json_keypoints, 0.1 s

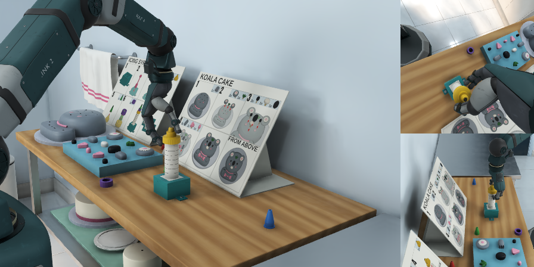R 604 239 958, 15 -58 -80, -19 78 -60, 50, tips 15 14 124, 21 79 125, 4 79 125. Base. Camera -116 -687 1285, 64 72 -27, 75 -66 1
{"arm": {"points": [586.2, 309.2, 1054.1, 611.2, 212.1, 979.4, 597.6, 266.5, 937.2], "thumb": [15.2, 14.1, 124.4], "index": [21.3, 79.0, 125.2], "middle": [3.6, 79.5, 124.9]}, "base": [0.0, 0.0, 0.000]}

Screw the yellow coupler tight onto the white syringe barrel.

{"arm": {"points": [552.7, 290.0, 1055.0, 619.7, 215.4, 980.3, 582.3, 257.5, 938.0], "thumb": [15.0, 14.0, 124.4], "index": [21.3, 79.2, 125.2], "middle": [3.7, 79.6, 124.9]}, "base": [-0.2, 0.0, 0.000]}
